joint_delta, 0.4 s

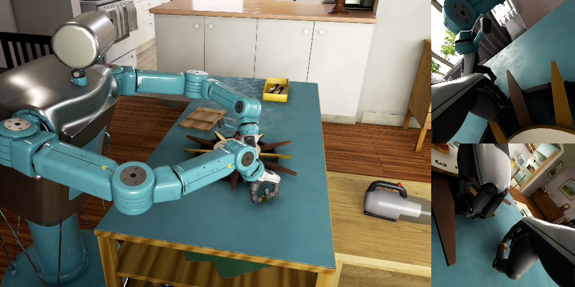R joints 100 10 -75 60 66 -57 9, 739 -3 -1, 0 0 -100, 77 64 0, 4, tips 18 32 106, 18 59 108, 6 44 69. L joints 106 31 -84 77 101 -57 -31, 671 87 17, 0 0 -100, -32 95 0, 1, tips 16 -38 124, 20 -55 125, 6 -54 125. Torso joints 57. Base. Camera 772 -893 655, -18 87 -47, 98 21 1

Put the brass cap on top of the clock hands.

R537528516550518451517496t500504498i501494498m500500497 L502501500502500498503499t504472486i500520490m499512493 T501 B500500500
